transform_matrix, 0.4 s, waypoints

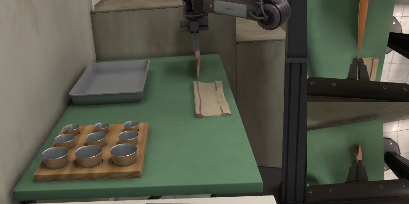R 351 -229 141, 0 1 -100, -98 -19 0, 2. L 292 66 140, 0 0 -100, -98 -20 0, 2. Base. Camera -81 1691 556, 31 -88 -36, -95 -30 -8
right matrix: 0.187 -0.982 0.000 0.351 -0.982 -0.187 0.006 -0.229 -0.006 -0.002 -1.000 0.141; gripper: 0.002
left matrix: 0.198 -0.980 -0.004 0.292 -0.980 -0.198 0.002 0.066 -0.003 0.003 -1.000 0.140; gripper: 0.002
base: 0.000 0.000 0.000

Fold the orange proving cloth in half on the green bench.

right matrix: 0.187 -0.982 0.000 0.351 -0.982 -0.187 0.006 -0.229 -0.005 -0.001 -1.000 0.140; gripper: 0.000
left matrix: 0.199 -0.980 -0.004 0.292 -0.980 -0.199 0.002 0.066 -0.003 0.004 -1.000 0.140; gripper: 0.006
